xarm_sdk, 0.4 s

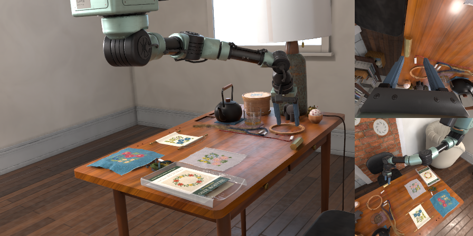R 651 -165 838, 36 5 -93, -15 99 -1, 53. Camera -685 -755 1254, 75 61 -25, 62 -78 -8
arm.set_servo_cartesian([651.4, -165.3, 838.2, -179.6, 21.3, -171.0])
arm.set_gripper_position(567)

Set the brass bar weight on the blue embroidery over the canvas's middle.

arm.set_servo_cartesian([670.6, -188.0, 800.8, -180.2, 22.8, -175.4])
